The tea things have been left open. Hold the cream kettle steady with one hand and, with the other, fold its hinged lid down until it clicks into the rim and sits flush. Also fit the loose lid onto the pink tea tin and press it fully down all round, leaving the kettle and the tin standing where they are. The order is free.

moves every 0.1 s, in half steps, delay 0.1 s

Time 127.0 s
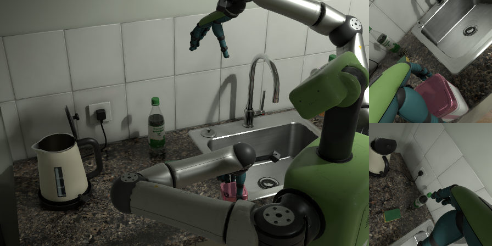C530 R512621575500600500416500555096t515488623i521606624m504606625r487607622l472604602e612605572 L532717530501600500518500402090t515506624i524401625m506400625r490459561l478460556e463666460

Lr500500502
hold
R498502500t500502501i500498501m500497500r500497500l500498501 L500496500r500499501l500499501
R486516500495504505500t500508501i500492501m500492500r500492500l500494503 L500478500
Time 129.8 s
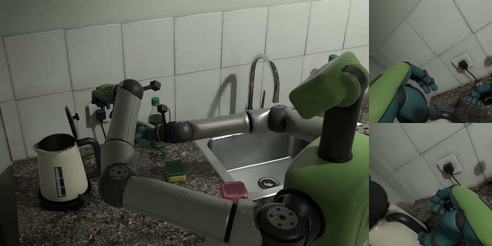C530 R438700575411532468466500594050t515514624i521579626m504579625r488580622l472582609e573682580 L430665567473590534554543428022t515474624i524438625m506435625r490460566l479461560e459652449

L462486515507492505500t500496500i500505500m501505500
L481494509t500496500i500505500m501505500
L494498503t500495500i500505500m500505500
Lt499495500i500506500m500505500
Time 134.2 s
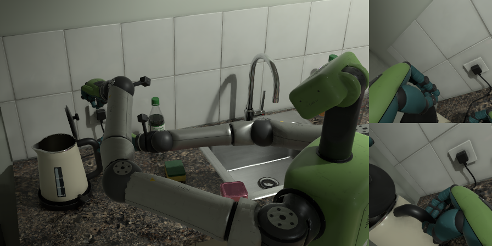C530 R423705569411532467465500594015t515534624i521565625m504564625r487557621l472560610e558688567 L423663569469588536556547432000t515459624i524450626m506450625r490459561l479460556e461651453

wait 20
L485514495
L467528488
L452530482
L448522481
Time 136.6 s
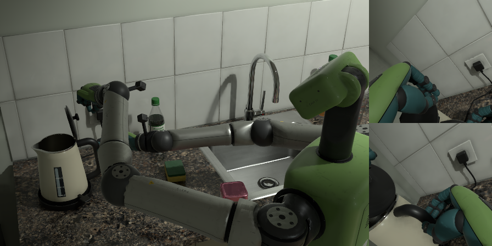C530 R423705569411532467465500594015t515534624i521565625m504564625r487557621l472560610e558688567 L418667568469588536556547432000t515459624i524450626m506450625r490459561l479460556e460653452

L444512480
L439502478
L437502479
L440510480
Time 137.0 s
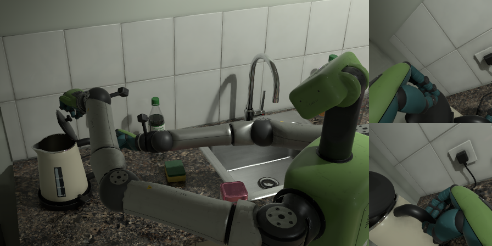C530 R423705569411532467465500594015t515534624i521565625m504564625r487557621l472560610e558688567 L406669563470588536556547432000t515459624i524450626m506450625r490459561l479460556e459656450

L444522480e500506498
L448530481
L454534484
L463538488
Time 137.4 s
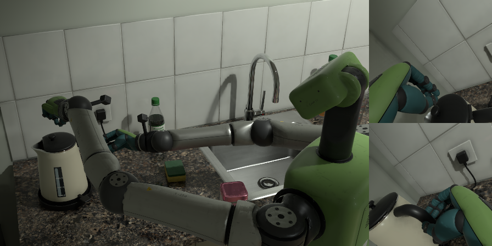C530 R423705569411532467465500594015t515534624i521565625m504564625r487557621l472560610e558688567 L394674559470588536556547432000t515459624i524450626m506450625r490459561l479460556e459657450

L474534490
L485528495
L491520497
L496518499t501494498i499503499m500503499
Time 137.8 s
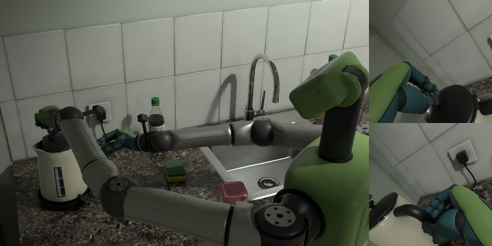C530 R423705569411532467465500594015t515534624i521565625m504564625r487557621l472560610e558688567 L389680557469588536556547432000t515458624i524450626m506450625r490459561l479460556e459661451

L498520498t501486495i498508497m499507497r499500499l500500499
Rt502513496i500491498m501494498 L498518500t502481491i497511495m499510494r499500497l500499498
Lt502484492m499510494
Lt502485493r500499497l501499498
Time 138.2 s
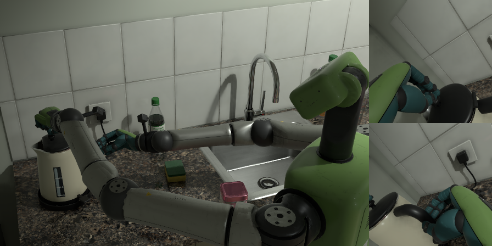C530 R423705569411532467465500594014t515535624i521565625m504563625r487557621l472560610e558688567 L389681557469588536556548432000t516454623i525450626m507450625r490459560l478460554e459662450

Rt501510497i500494498m500496498 L498508500t501487493i497509496m498508495l500500498
Rt500503499i500498499m500499499 L498488500t500503500i500496501m500493501r500500501l501500500
Rt500499500i500501500m500501500r500501500l500501500 L502462498t498535505i502469504m501464505r500501505l501502503
Rt500499500i500502500m500502500r500502500l500502500 L520432484t499553502i502449500m500450504r500501504l501502506
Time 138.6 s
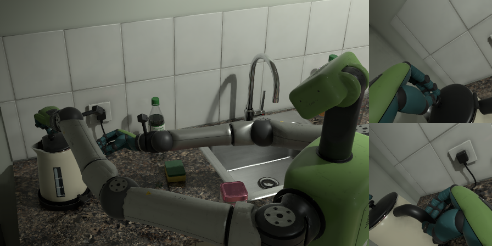C530 R423705569411532467465500594015t515534624i521565625m504563625r487557621l472560610e558688567 L388679557469588536556547432000t516456622i526448626m506447625r490458559l479459553e459661451

Rt500499500i500502500m500503500r500503500l500503500 L537420467t500550499i499453497m499453499r500503504l500501505e487460450
Rt500498500i500503500m500503500r500503500l500503500 L554430450t500531496i498472495r500501503e482464424
R502500502t500493500i500505500m500506500r500507500l500507500 L568450439t500513497i497489497m500489497l500500502e484478411
R516494507t500485500i500510500m500510500r500514501l500511500 L572460434r500500502e488486411
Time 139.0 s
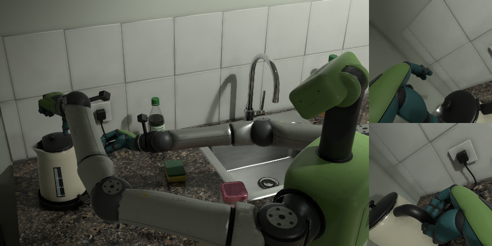C530 R423705569411532467465500594021t515531624i521568625m504566625r487560621l472563610e558688567 L398664548469588536556548432096t515510623i526395625m506394626r490461564l479461559e457654440

R531488513t500482500i500514500m500514500r500519501l500513500 L568464439t500501500i498500500m501500499r500500502
R551480521t500482500i500517500m500516500r500521500l499520500 L555472454r500499501
R565474523t500482500i500518500m500517500r500516501l500521498e562486552 L535482469
R572468528t500482500i500517500m500518500r500518500l501519495e571478554 L518492485
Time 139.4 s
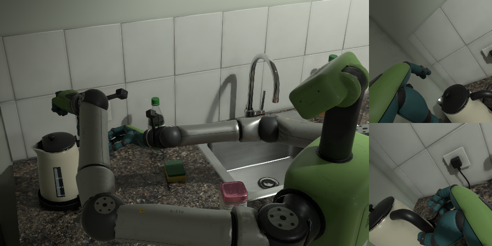C530 R431702572411532467465500594058t515511624i521586626m504583625r487582622l471584610e565687573 L411657536469588536556548432096t515513623i524394624m506394625r490460566l479461560e455652424

R574462527t500482499i500516499m500518500r500519500l501512495e572476550 L507496495
R570462526t500485499i500511499m500515500r500517499l501508496e569478543
R561466524l499508496e561478534
R546474516
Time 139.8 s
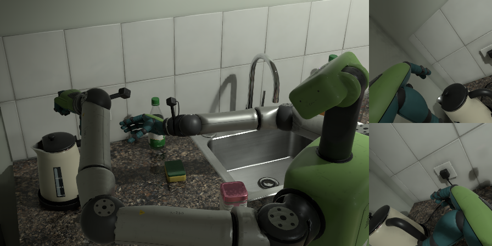C530 R447694578411532468466500594096t515490623i521605624m504605625r487604622l473599605e580683584 L413656535469588536556547432096t515513623i524394624m507394625r490460566l479461560e455651421

R530482511
R513492506l500502499
hold
R500500500
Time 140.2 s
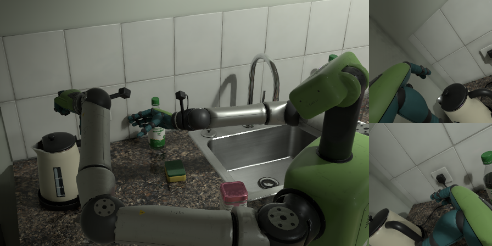C530 R453691580411532467465500594096t515488623i521604625m504607625r487606621l472604602e587680587 L413656535469588536556547432096t515513623i524394624m507394625r490460566l479461560e455651422

hold
hold
hold
hold
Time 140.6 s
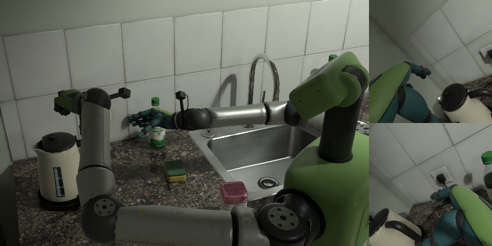C530 R453691580411532467465500594096t515488623i521604625m504607625r487606621l472605602e587680587 L413656535469588536556547432096t515513623i524394624m507394625r490460566l479461560e455651422

hold
hold
hold
hold
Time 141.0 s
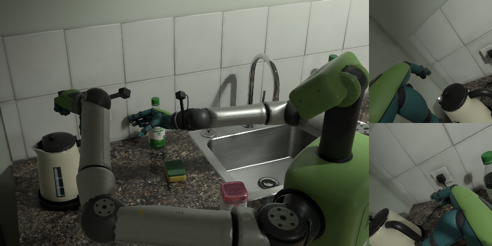C530 R453691580411532467465500594096t515488623i521604625m504607625r487606621l472605602e587680587 L413656535469588536556547432096t515513623i524394624m507394625r490460566l479461560e455651422

done
